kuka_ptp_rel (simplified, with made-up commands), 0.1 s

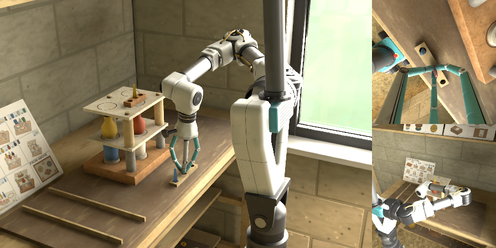R joints 105 52 -108 133 -100 81 -38, 364 -162 43, 11 -7 -99, 49 -87 11, 3, tips 0 -6 199, 8 5 199, -6 4 199. Torso joints 291. Base. Camera -350 1142 887, 43 -80 -41, -88 -47 -2

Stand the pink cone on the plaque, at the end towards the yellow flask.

GRIP(0.0)
